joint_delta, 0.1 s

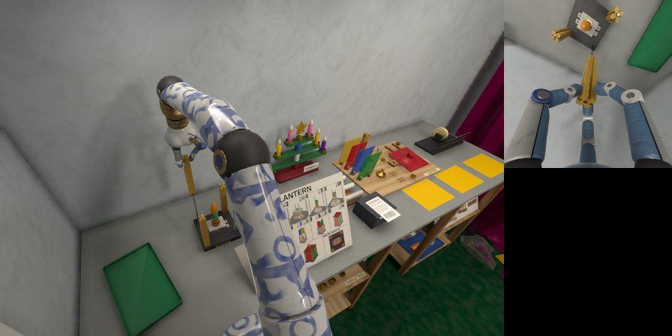R joints 8 46 22 52 -17 75 -78, 693 34 348, 16 0 -99, 4 100 0, 22, tips 0 -19 146, 17 10 146, -17 9 146. Torso joints 581. Base. Camera 25 128 855, 68 -35 -65, -45 -89 1

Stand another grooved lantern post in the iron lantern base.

R500501500504500495501485t500506497i489495495m509495496 B500500500
